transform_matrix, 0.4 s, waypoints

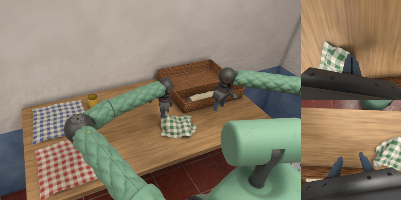R 599 -419 123, 0 0 -100, -17 99 0, 50. L 731 -131 64, 0 0 -100, 91 -42 0, 2. Base. Camera -130 466 1019, 67 -40 -63, -48 -87 4
right matrix: -0.985 -0.170 0.003 0.599 -0.170 0.985 -0.003 -0.419 -0.002 -0.003 -1.000 0.123; gripper: 0.050
left matrix: 0.422 0.906 -0.002 0.731 0.906 -0.422 -0.001 -0.131 -0.002 -0.002 -1.000 0.064; gripper: 0.002
base: 0.000 0.000 0.000

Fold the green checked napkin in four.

right matrix: -0.985 -0.170 0.003 0.599 -0.170 0.985 -0.003 -0.419 -0.002 -0.004 -1.000 0.123
left matrix: 0.307 0.952 -0.002 0.741 0.952 -0.307 -0.001 -0.067 -0.002 -0.002 -1.000 0.068; gripper: 0.004
